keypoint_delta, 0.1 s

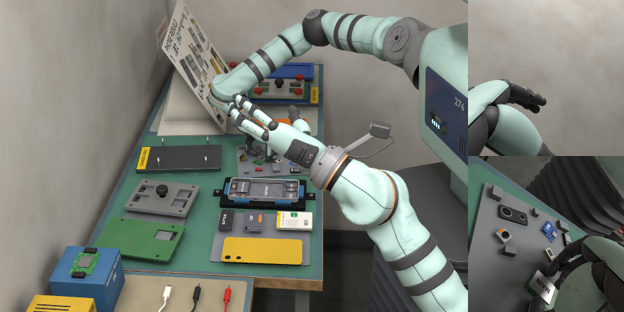R 37 869 1363, 0 100 0, 82 0 -57, 17, tips 14 19 90, 14 60 92, 5 36 63. L 29 420 800, -37 -17 91, 83 39 40, 81, tips 13 10 103, 18 -89 104, 3 -89 105. Base. Camera 872, -2 53 85, 100 4 0

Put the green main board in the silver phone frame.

R500500500504499497496499503t501505500i500495500m500500500 L500500500 B500500500
